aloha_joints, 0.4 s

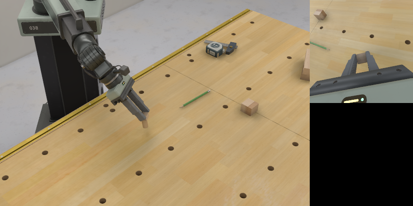R joints -23 113 32 -65 -56, 683 401 78, 20 61 -77, 95 -31 0, 29. Torso joints 656. Camera 1838 432 1058, -78 1 -63, 2 100 -1
[-0.400, 0.113, 0.559, -1.142, -0.984, 0.26, 0.656]

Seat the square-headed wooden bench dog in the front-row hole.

[-0.396, 0.110, 0.573, -1.137, -0.993, 0.00, 0.657]
